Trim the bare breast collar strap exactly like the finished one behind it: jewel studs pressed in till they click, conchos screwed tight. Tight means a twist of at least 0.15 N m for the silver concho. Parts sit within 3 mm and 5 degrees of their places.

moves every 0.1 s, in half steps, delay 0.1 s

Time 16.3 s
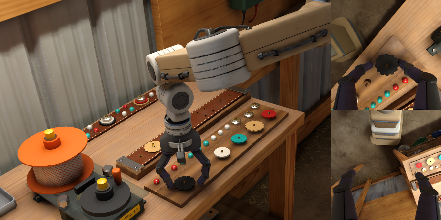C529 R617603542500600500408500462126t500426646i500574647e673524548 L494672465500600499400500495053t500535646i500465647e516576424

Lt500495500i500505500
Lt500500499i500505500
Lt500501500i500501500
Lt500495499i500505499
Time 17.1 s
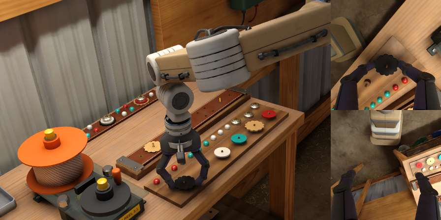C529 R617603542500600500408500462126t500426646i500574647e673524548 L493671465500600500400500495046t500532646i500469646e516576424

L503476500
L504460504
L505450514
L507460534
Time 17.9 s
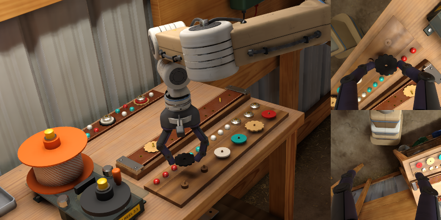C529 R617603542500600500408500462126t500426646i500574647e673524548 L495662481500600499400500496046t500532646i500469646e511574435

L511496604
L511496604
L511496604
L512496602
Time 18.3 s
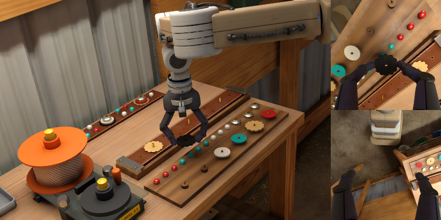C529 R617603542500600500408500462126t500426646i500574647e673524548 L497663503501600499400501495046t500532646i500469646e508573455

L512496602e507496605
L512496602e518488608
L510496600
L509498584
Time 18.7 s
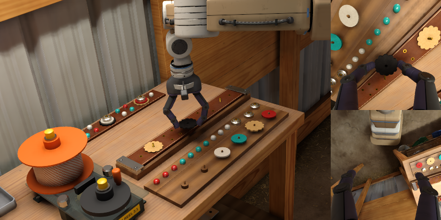C529 R617603542500600500408500462126t500426646i500574647e673524548 L498662524501600499400501496046t500532646i500469646e511571477

L509506560
L506504530
hold
hold
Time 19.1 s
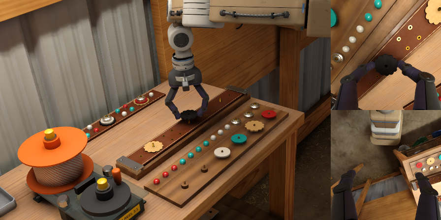C529 R617603542500600500408500462126t500426646i500574647e673524548 L499664532501600499400501495046t500532646i500469646e514573485

L503496497501500501500
hold
hold
L503504497500502500500
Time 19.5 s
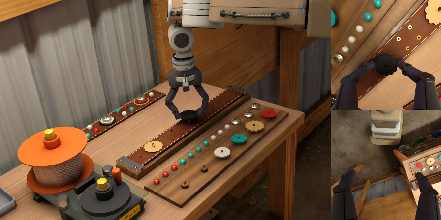C529 R617603542500600500408500462126t500426646i500574647e673524548 L499664532500600500400500495046t500532646i500469646e514573485

L502512496500504500500
L502516496500504500500
L503514497
L503510497
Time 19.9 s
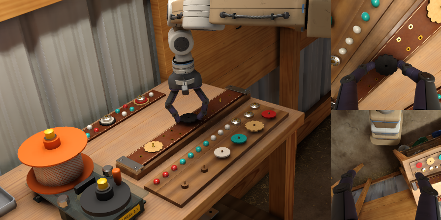C529 R617603542500600500408500462126t500426646i500574647e673524548 L499667532500600500400500498046t500532646i500469646e515574486

L503506497
L503502497
hold
hold
Lt500492498i500510498
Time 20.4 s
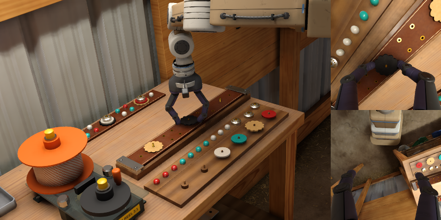C529 R617603542500600500408500462126t500426646i500574647e673524548 L499668532500600500400500498046t500532646i500469646e515575486

Lt500497500i500504500
Lt500501500i500499500
Lt500503500i500497500
Lt500505500i500495500
Lt500507500i500493500
Li500492500
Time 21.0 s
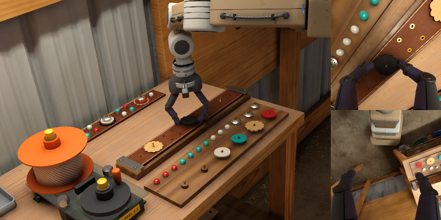C529 R617603542500600500408500462126t500426646i500574647e673524548 L499668532500600500400500498052t500535646i500467646e515575486

Lt500505500
Li500494501
hold
L504494499
L504488499t500496500i500505500
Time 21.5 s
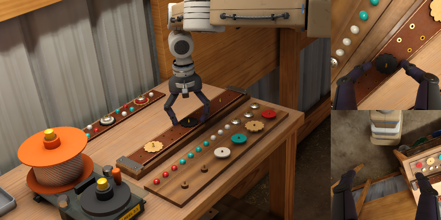C529 R617603542500600500408500462126t500426646i500574647e673524548 L499668532501600500400501498064t500541646i500461646e515575486

L504482499t500493499i500510499
L510482496t500495499i500508499
L519486494t500501500i500499500
L537492490t500505501i500492501
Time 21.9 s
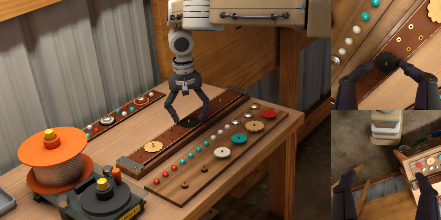C529 R617603542500600500408500462126t500426646i500574647e673524548 L500666532500600500400500498051t500536645i500468646e514574484

L557494486
L582492480500498500500t500503500i500495500
L599490477
L607490475
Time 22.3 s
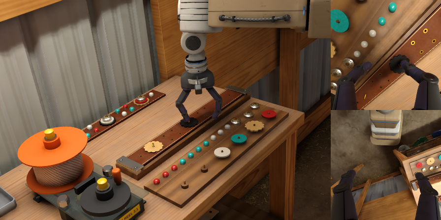C529 R617603542500600500408500462126t500426646i500574647e673524548 L512665529500600500400500497064t500541646i500460647e512574479

L607490475e501490504
Re496500498 L609488474e505482517
L604488475499498499500e509486524
L587490480e509490527
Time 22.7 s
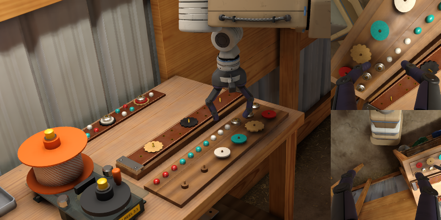C529 R617603542500600500408500462126t500426646i500574647e673524548 L534663524499600500400499497065t500541646i500459647e513571481

L563492486e510486526
L536494492e508488517
hold
hold
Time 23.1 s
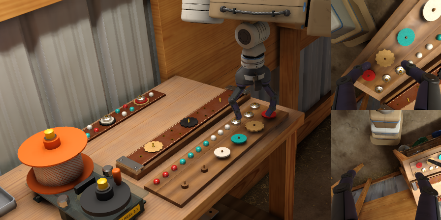C529 R617603542500600500408500462126t500426646i500574647e672524548 L544663521500600500400500496065t500541646i500459647e514569485

hold
L503518500
L506536500
L504538499
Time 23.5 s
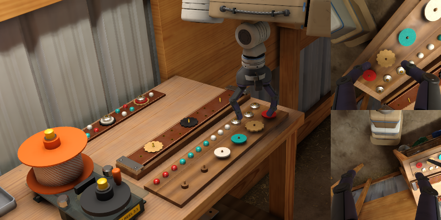C529 R617603542500600500408500462126t500426646i500574647e673524548 L544665521500600500400500496065t500541646i500459647e515572486

L504528499t500495500i500505500
L503518497
L501510499t500495500i500505500
L501504499t500495500i500505500
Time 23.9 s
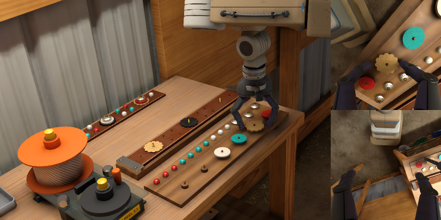C529 R617603542500600500408500462126t500426646i500574647e673524548 L545671521500600500400500496057t500537646i500463647e515575487

Lt500495500i500505500
Lt500495500i500505500
Lt500501500i500505500
Lt500501500i500505500
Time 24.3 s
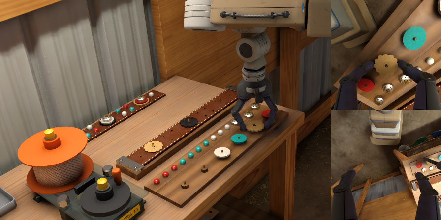C529 R617603542500600500408500462126t500426646i500574647e673524548 L545672521500600500400500496049t500534646i500468647e515575487

Lt500496499i500504499
Lt500491498i500508498
Lt500488498i500512497
L503494497
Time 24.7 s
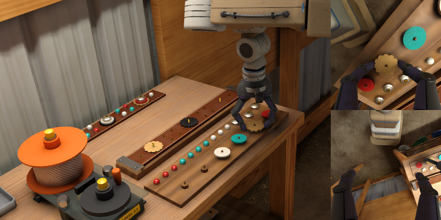C529 R617603542500600500408500462126t500426646i500574647e673524548 L545672521500600500400500496046t500533646i500469646e515575487

L504486499i500513497
L503476500
L501462504
L497452511
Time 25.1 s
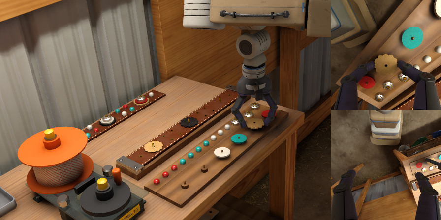C529 R617603542500600500408500462126t500426646i500574647e673524548 L545668522500600500400500496046t500532646i500469646e515573486

L487460528
L477476546
L467490565e520490536
L460496580e523492546
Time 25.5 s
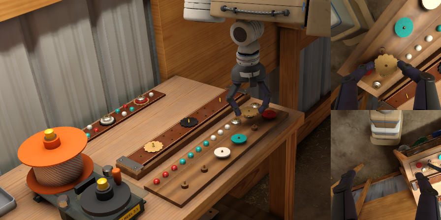C529 R617603542500600500408500462126t500426646i500574647e673524548 L540663530501600499400501496046t500532646i500469646e517569489

L455496587e530494554
L457496586
L457496586
L458498582
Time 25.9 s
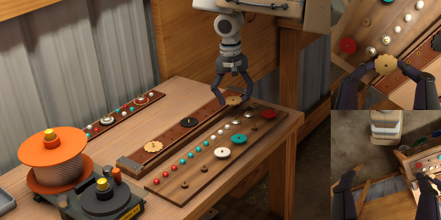C529 R617603542500600500408500462126t500426646i500574647e672524548 L530663548501600499400501496046t500532646i500469646e524569501

L464502571
L475506550
L488504525
L498500507
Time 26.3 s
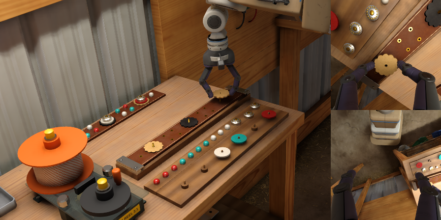C529 R617603542500600500408500462126t500426646i500574647e672524548 L525664560501600499400501496046t500532646i500469646e533572511

hold
hold
L503496497
hold
L503500497
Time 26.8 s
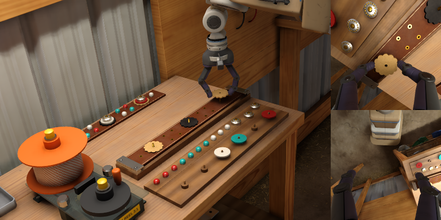C529 R617603542500600500408500462126t500426646i500574647e672524548 L524664560500600500400500496046t500532646i500469646e533572511

L502508496
L502514496500502500500
L502516496
L504512496
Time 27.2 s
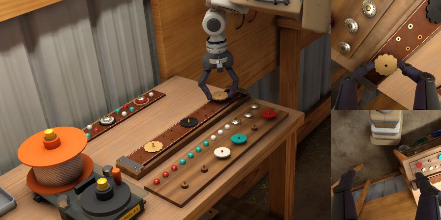C529 R617603542500600500408500462126t500426646i500574647e672524548 L524667560501600500400500497046t500532646i500469646e533574511

L504510496
L504504499
L503500497
hold
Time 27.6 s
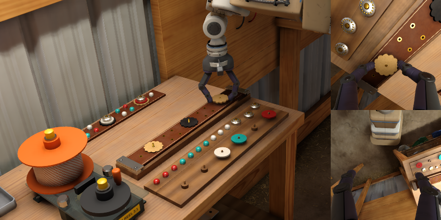C529 R617603542500600500408500462126t500426646i500574647e672524548 L524668560501600500400501497046t500532646i500469646e534575511

hold
Lt500493499i500510498
Lt500498500i500503500
Lt500501500i500499500
Lt500503500i500497500
Lt500505500i500495500
Lt500506500i500493500
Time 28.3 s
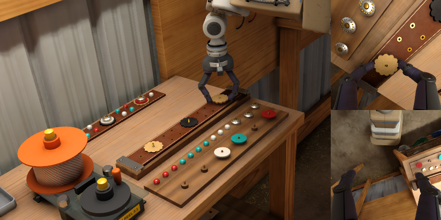C529 R617603542500600500408500462126t500426646i500574647e672524548 L524668560500600500400500497051t500535646i500468646e534575511

Lt500506500i500492500
Lt500505500i500492501
hold
Li500495501
L503496497t500498500
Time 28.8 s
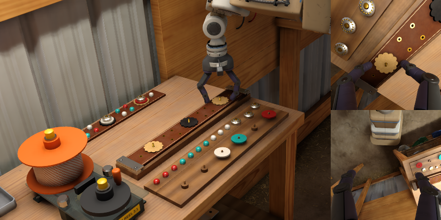C529 R617603542500600500408500462126t500426646i500574647e672524548 L524668560501600500400501497063t500542646i500462646e534575511

L503490497
L504480499t500497500
L503466497i500501500
L504458496i500503500
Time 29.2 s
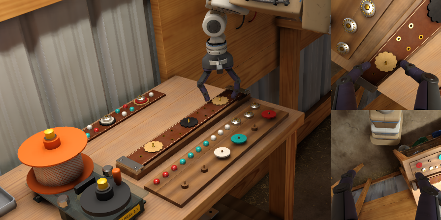C529 R617603542500600500408500462126t500426646i500574647e672524548 L524665560500600500400500497064t500539646i500458647e533573511

L504468496
hold
hold
L503496497
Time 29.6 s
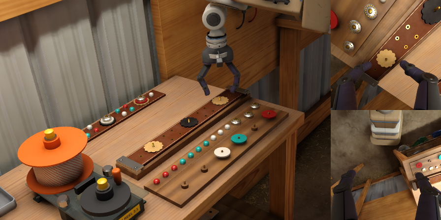C529 R617603542500600500408500462126t500426646i500574647e672524548 L524662560500600500400500497061t500539646i500461647e533571510

hold
hold
L504496496
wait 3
Lt500502501i500499500
Lt500511503i500490502
Lt500521503i500478502
Lt500530500i500470500
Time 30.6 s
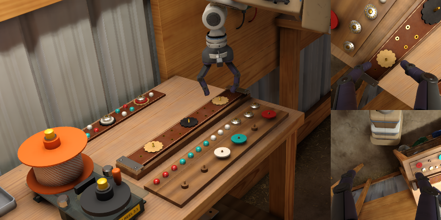C529 R617603542500600500408500462126t500426646i500574647e672524548 L524662560500600500400500497073t500546648i500456648e532571510

Lt500522498i500475498
Lt500515497i500485497
Lt500507498
hold
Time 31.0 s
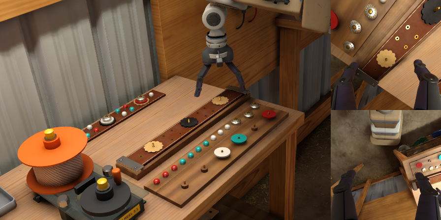C529 R617603542500600500408500462126t500426646i500574647e672524548 L524662560500600500400500497126t500573647i500428647e532571510

Lt500500499
L504496496t500487500i500512500
L507496493
L513498488t500489500i500511500
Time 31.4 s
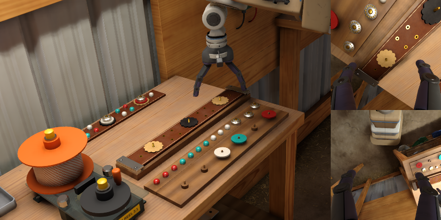C529 R617603542500600500408500462126t500426646i500574647e672524548 L525662560500600500400500497118t500568647i500433647e532570510

L522500483t500493499i500510499
L532502476t500494500i500511500
L541502471t500495500i500511500
L547502465t500494500i500512499
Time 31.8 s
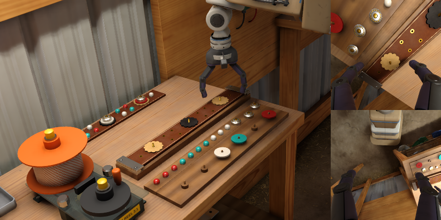C529 R617603542500600500408500462126t500426646i500574647e672524548 L529662556500600500400500497094t500557646i500447647e528570506

L547502465t500493500i500512495
L547504465t500492500i500512490
L547504465t500492500i500506493e491502490
L547504465500498500500t500492497i500504494e493498493
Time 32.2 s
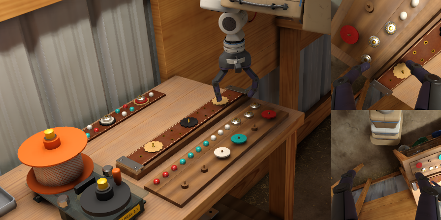C529 R617603542500600500408500462126t500426646i500574647e673524548 L538664549500600500400500497070t500549646i500462640e525571502

L547504465t500492493i500504494e496504493
L547502468t500492490e496506498
L547504465
L545502467t500497495i500500499
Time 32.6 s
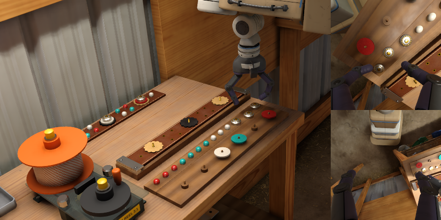C529 R617603542500600500408500462126t500426646i500574647e672524548 L547665543500600500400500496054t500538638i500467633e524571501

L547500465t500498497
L542500469t500498497
L535502476t500498501i500503499
L522504485t500495502i500509497
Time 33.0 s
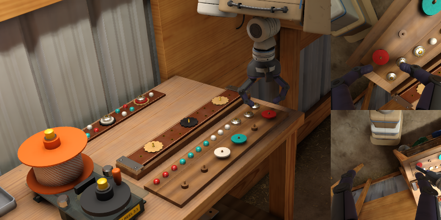C529 R617603542500600500408500462126t500426646i500574647e672524548 L555666536500600500400500496052t500535633i500467633e524573501

Lt500499499i500499500
hold
Lt500502497
hold
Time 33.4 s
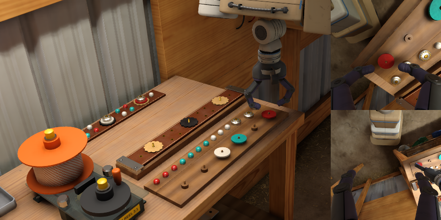C529 R617603542500600500408500462126t500426646i500574647e672524548 L557667535500600500400500496049t500533633i500468632e524573501

hold
hold
L503498500
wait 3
L503518497
L504536499
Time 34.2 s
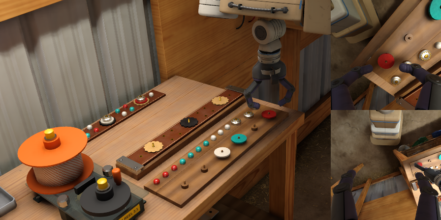C529 R617603542500600500408500462126t500426646i500574647e672524548 L557667535500600500400500496051t500534632i500466633e524574502

L503540500
L503530500t500494498i500505498
L503518497
L503510497
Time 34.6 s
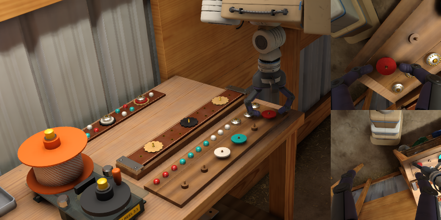C529 R617603542500600500408500462126t500426646i500574647e672524548 L557675535500600500400500496046t500531631i500468632e525579502

L503504500i500505499
Lt500492500i500505500
Lt500493500i500505500
Lt500499500i500501500
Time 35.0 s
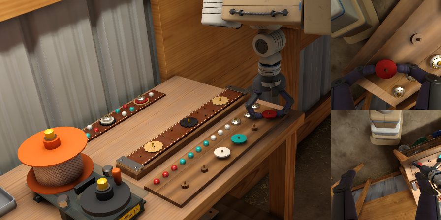C529 R617603542500600500408500462126t500426646i500574647e672524548 L557676536500600500400500496037t500527631i500473631e525579503

Lt500499498i500505498
Lt500497497i500508496
Lt500495497i500509496
L503498497
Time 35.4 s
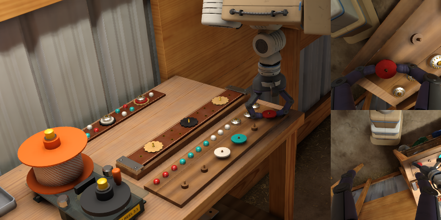C529 R617603542500600500408500462126t500426646i500574647e672524548 L557676536500600500400500496036t500527630i500475630e526579503

L503496497t500494498i500508498
L503488497
L501476499
L497462497
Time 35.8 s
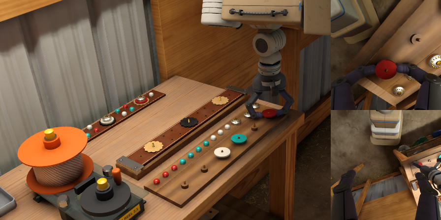C529 R617603542500600500408500462126t500426646i500574647e672524548 L557674535500600500400500496033t500526629i500476630e525578502

L489450494t500494499i500507498
L468456486t500496500i500505499
L449472479t500500502i500502502e472476463
L451488479t500499502i500502503
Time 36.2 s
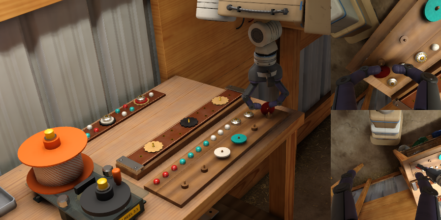C529 R617603542500600500408500462126t500426646i500574647e672524548 L551667533500600500400500496019t500519629i500484628e521573497

L476494489t500497501i500502502
Lt500495500i500504501
Lt500495500i500505500
Lt500496500i500505500
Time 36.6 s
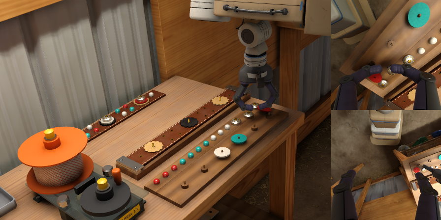C529 R617603542500600500408500462126t500426646i500574647e673524548 L548666532500600500400500496012t500515630i500487630e519572494

Lt500497500i500505500
Lt500497500i500505500
Lt500496500i500505500
Lt500496500i500505500
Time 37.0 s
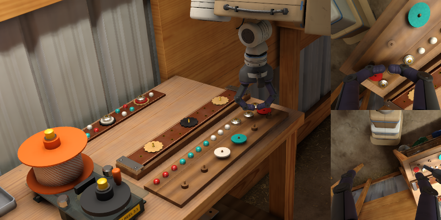C529 R617603542500600500408500462126t500426646i500574647e672524548 L548666532500600500400500496002t500511630i500493631e519572494

Lt500504500i500492500
L507490505500504500500t500517500i500479500
L511486512500508500500t500523501i500473501
L521486529500516500500
